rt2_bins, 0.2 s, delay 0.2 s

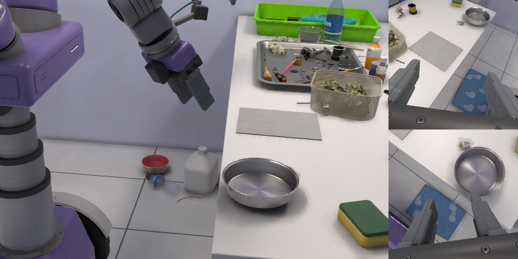R 498 -257 198, 43 29 -85, 71 -69 12, 50. L 495 298 264, 39 -76 -52, -90 -43 -5, 94. Camera 576 -1109 551, -8 89 -44, 99 11 3

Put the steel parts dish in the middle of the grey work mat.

0 143 136 96 104 133 138 145 128 128 128 128 128 128 0
